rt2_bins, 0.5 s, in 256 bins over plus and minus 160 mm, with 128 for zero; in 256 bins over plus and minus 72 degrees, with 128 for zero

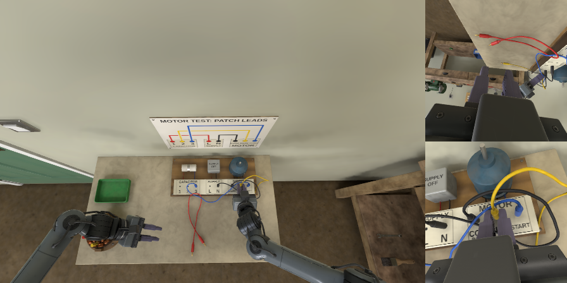R 346 -130 892, 72 1 -70, 0 -100 -1, 11. L 162 214 986, -14 -70 -70, 98 -20 1, 26. Base. Head 0 69. Camera 216 0 1807, 36 0 -93, 0 -100 0

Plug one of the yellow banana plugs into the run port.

0 128 128 126 128 128 128 254 128 128 128 128 128 128 185 128 128 128 128 128
